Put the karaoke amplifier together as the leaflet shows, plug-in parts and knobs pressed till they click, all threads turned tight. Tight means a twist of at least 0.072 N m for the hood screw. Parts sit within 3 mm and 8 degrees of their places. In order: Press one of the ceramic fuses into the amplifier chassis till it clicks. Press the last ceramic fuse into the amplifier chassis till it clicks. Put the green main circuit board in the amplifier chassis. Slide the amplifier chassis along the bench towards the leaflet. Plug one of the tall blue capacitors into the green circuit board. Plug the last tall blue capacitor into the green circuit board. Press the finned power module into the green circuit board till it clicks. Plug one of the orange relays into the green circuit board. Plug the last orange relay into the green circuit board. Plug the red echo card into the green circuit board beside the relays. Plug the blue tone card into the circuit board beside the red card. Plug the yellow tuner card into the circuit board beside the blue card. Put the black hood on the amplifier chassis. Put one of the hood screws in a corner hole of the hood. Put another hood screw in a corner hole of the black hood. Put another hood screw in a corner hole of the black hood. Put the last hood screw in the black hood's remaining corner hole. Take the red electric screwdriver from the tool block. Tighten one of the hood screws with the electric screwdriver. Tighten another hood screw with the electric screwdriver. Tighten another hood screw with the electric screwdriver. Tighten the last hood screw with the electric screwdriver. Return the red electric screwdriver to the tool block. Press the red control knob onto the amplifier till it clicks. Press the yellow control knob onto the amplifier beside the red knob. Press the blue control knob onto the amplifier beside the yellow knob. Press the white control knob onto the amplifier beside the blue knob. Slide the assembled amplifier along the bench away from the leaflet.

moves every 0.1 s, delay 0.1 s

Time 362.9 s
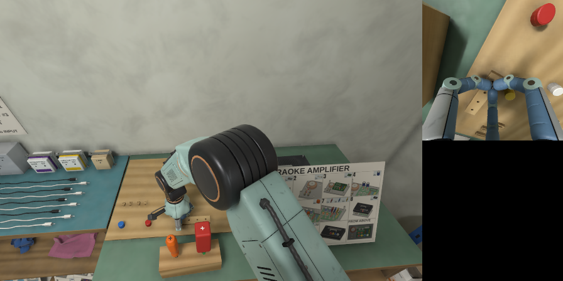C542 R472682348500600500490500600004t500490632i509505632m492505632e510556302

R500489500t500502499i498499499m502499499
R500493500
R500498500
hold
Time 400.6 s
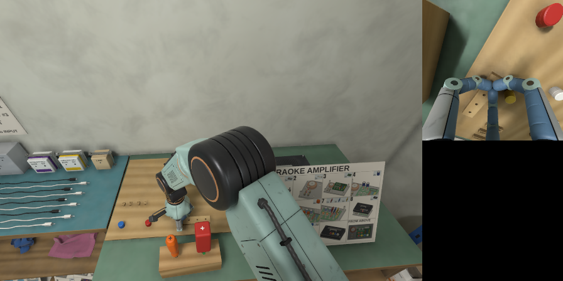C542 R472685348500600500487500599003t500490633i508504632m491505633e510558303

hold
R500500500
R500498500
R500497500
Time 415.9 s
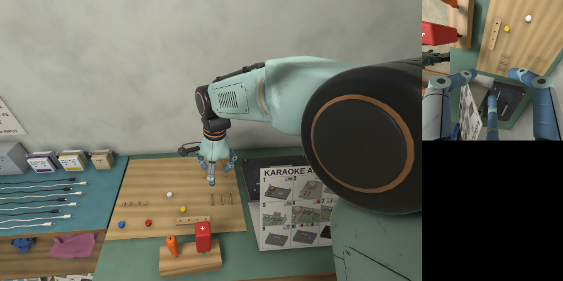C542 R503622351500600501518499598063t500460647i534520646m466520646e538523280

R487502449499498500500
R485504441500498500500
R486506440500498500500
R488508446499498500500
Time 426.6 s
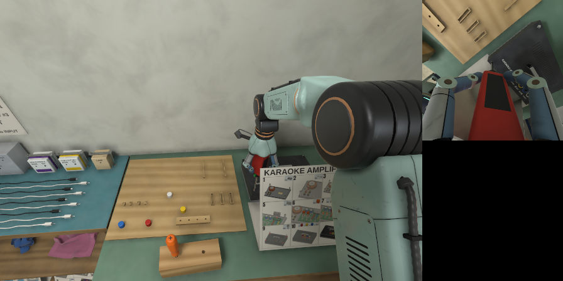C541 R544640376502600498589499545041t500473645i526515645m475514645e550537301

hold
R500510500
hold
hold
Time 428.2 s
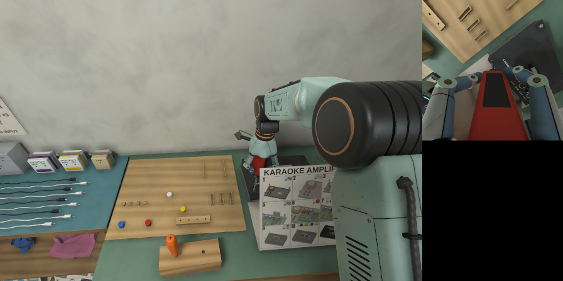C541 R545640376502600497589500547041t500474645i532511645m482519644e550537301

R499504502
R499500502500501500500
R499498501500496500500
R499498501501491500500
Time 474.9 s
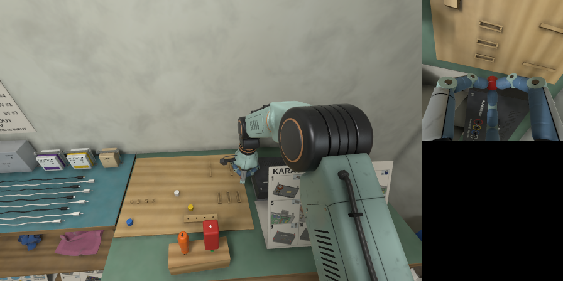C542 R541663385500600500523500597015t500483633i514507632m487507632e550552313

R563501505501499499500i493495495m506496495
R562501502
R557501500t500506497i492495494m507496495
R550502499500499500500t500505497i493495495m506496496
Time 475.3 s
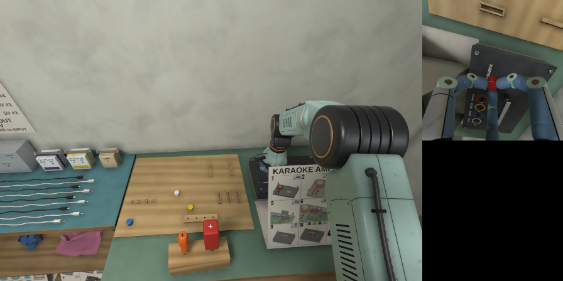C542 R568663387500600501522499598015t500483633i514507632m487507632e563553313

R538504498
R524504499
R512502500
hold
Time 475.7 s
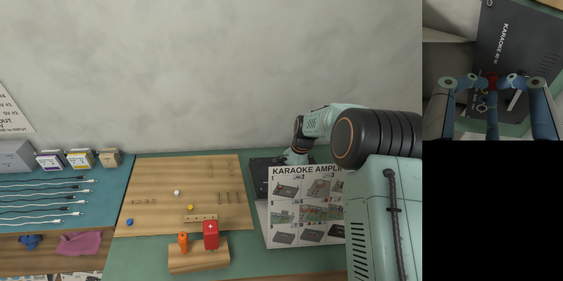C542 R583665387500600501521499598015t500483633i514507632m487507632e569555314

hold
hold
R500504499498500499500t500510494i488492490m512493491
R500507499497500499500t500515489i481488483m518489484
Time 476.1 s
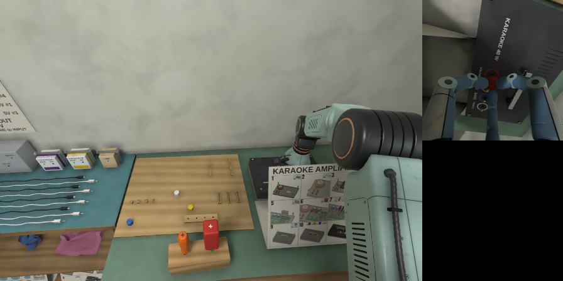C541 R583665386501600500521500598015t500483633i514507632m487507632e569556314

R500509500t500517488i479487481m520488482
R500508500i479487480m520488481
R500509500
R500509500
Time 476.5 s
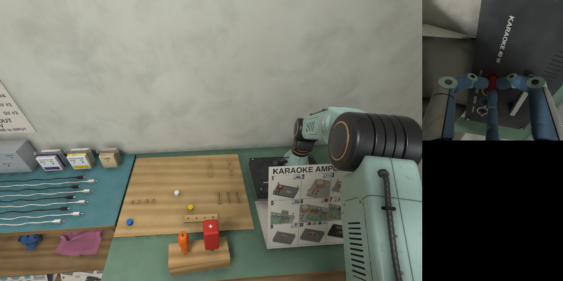C541 R583669386501600499521501598015t500483633i514507632m487507632e569558316

R500509500
R500511500t500519486i476486477m523486478
Rt500521484i474484473m525485475
R500510500t500523482i472484470m528484471
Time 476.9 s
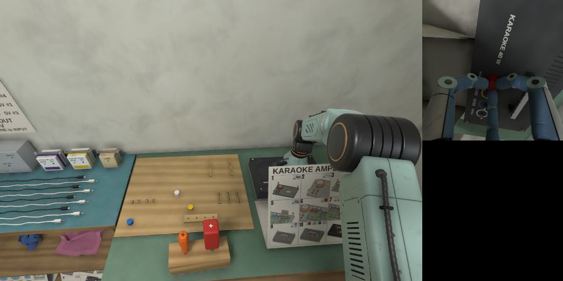C541 R583670387501600499521501598016t500483632i514508632m487507632e569559317

hold
hold
R500506500t500512492i483490487m517491487
R500503500t500499500i499500500m501500500
R500500500500500501500t500498500i501501500m498501500
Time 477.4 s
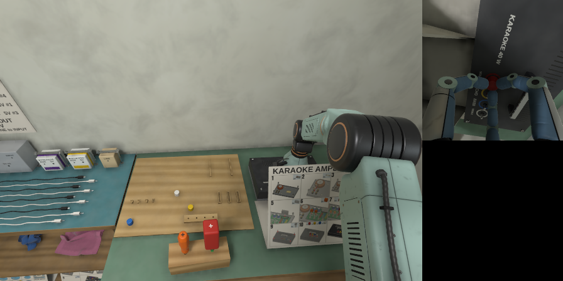C542 R583670386501600499521501598016t500483632i514508632m487507632e569559316

R500498499501500501500t500495500i504502500m496502500
Rt500495500i504502500m496502500
R500498500t500497500i504502500m496502500
Rm497502500
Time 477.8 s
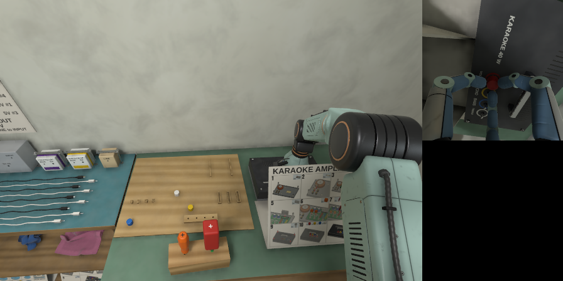C541 R583669386500600500521500598024t500478632i517510632m483509632e569558315

hold
R500499500t500500501
R500491500
R499483500
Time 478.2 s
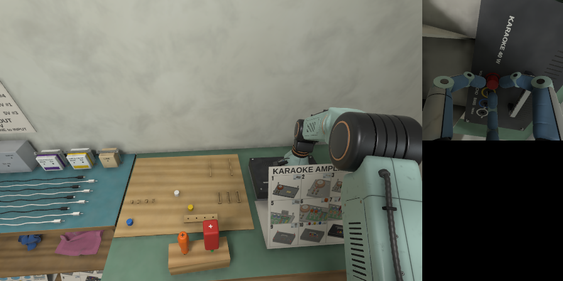C542 R583667386500600500521500598027t500478633i519510632m481511632e569557315

R494485501
R487493502
R474499505
R460501507
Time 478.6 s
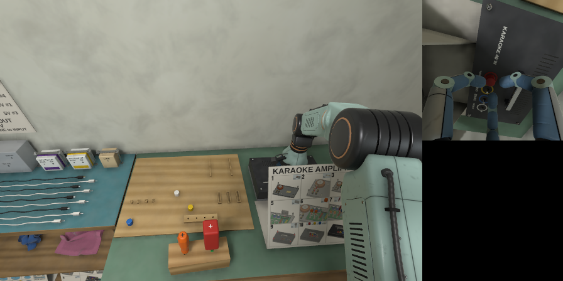C542 R577663387500600500521500598027t500478633i519510632m481511632e566555314

R449502506
R442502504
R438503501
R437504498
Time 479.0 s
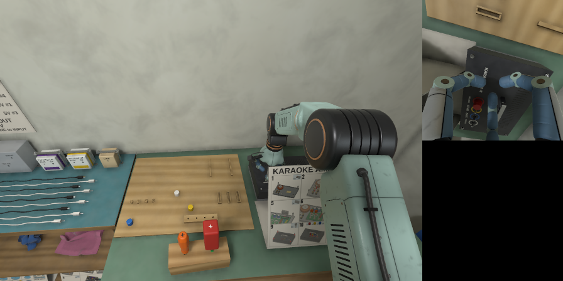C542 R552664389501600500521500598027t500478633i519511632m481511632e554555315

R438504495
R440504491
R441505487
R441506483
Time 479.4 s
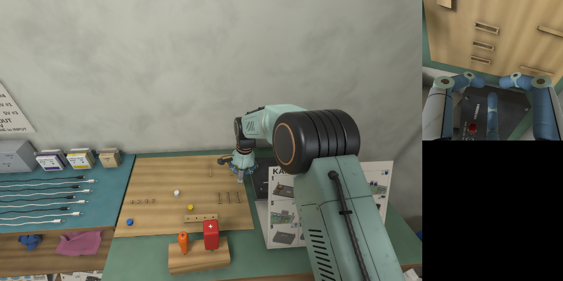C542 R522666384501600500521500598027t500478633i519511632m481511632e540556314

R443507480
R443507476
R445508473
R447509471
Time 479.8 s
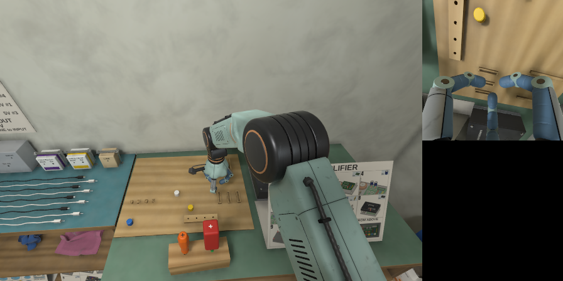C542 R497670373501600500521500598027t500478633i519511632m481511632e528555310

R454510471500499500500
R461511473
R472513480
R484512488500500501500
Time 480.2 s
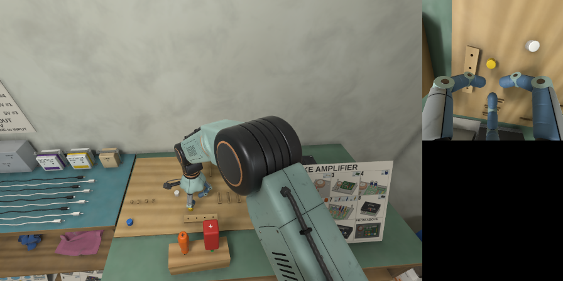C541 R483674363501600500520500598027t500478633i519511632m481511632e518556307

R493507494
hold
hold
hold
R500507502
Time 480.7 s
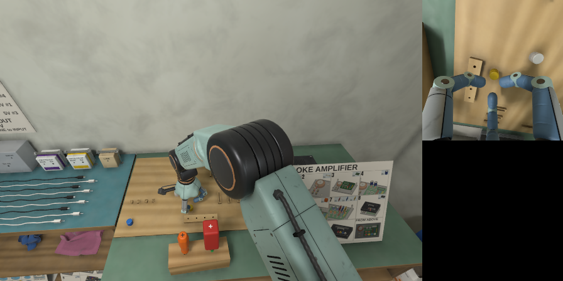C542 R481676361500600500520500598027t500478633i519511632m481511632e517557306

R499513503
R499516502
R499515501
R500513500
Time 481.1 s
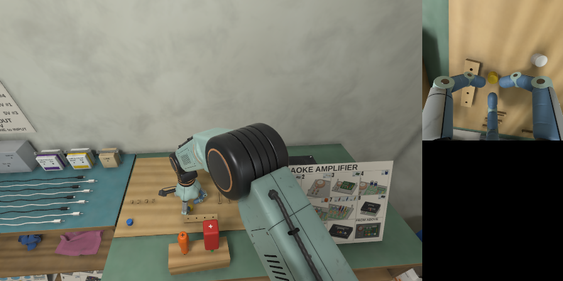C542 R481682362500600500520500598027t500478633i519511632m481511632e516561308

R500509500
R500505500
hold
hold
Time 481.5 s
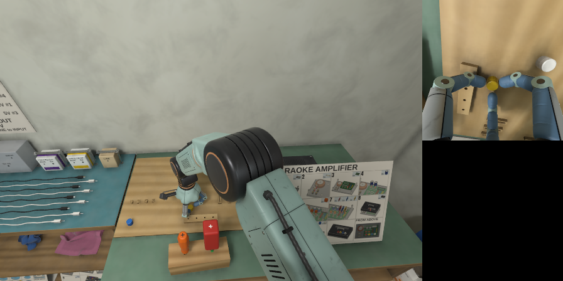C542 R481685362500600500520500598027t500478633i519511632m481511632e515563309

Rt500506500i496498501m504498501
hold
Ri496498500m504498500
Rt500504500i495497500m505497500
Rt500504500i495497500m505497500
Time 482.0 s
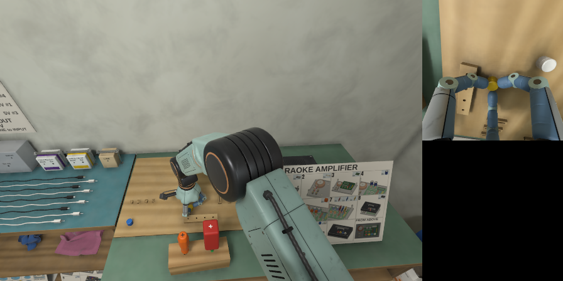C542 R481685362500600500520500598018t500484633i515509633m485509633e515563309

Rt500501500i495497500m501500500
Rt500502497i496498496m504498496
Rt500503497i495497495m505497495
hold
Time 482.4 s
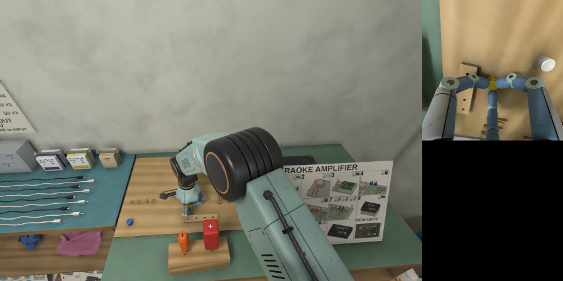C542 R481685362500600500520500598015t500485633i513507633m486508633e515563309

hold
R500491500t500504497i494497496m506496496
R501482501i493497495m507496495
R506478504t500505497i493496495m508495495
